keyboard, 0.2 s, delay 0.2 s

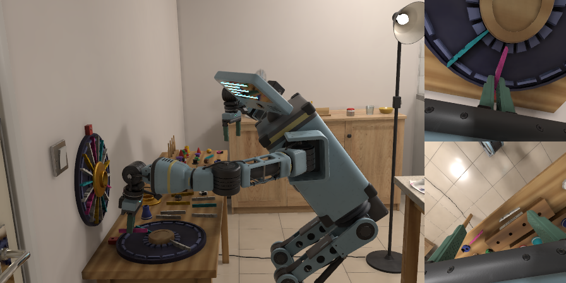R 79 464 2104, 1 100 0, -52 0 -85, 110. L -316 627 1415, -17 98 3, -8 1 -100, 6. Base. Camera 678, -1 23 97, 100 5 0

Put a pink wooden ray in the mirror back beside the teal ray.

L> f5 x6
